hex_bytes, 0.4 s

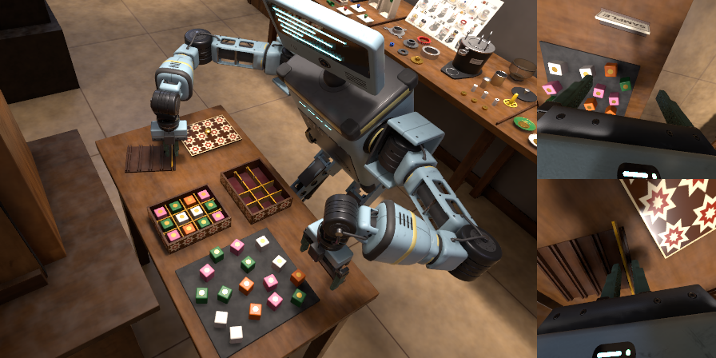R -228 937 937, 1 100 0, 99 -1 16, 20. L 217 824 469, 0 100 1, 55 1 -83, 110. Base. Camera 968, 8 74 67, 99 -11 0

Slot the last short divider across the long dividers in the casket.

800800800800800800FF3800800800800800800000800800800
